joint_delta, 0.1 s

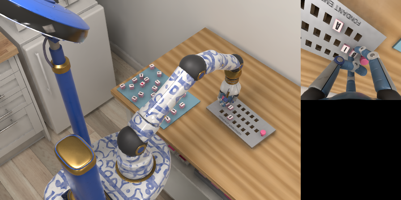R joints 4 50 7 79 -9 53 -81, 608 -5 40, -3 -2 -100, 6 100 -3, 28, tips 0 29 102, 16 10 151, -16 10 151. Torso joints 581. Base. Camera -415 -717 1513, 40 50 -76, 75 -66 -5

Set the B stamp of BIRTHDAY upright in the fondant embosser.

R500499500501500499500485t500499499i494499498m506499498 B500500500
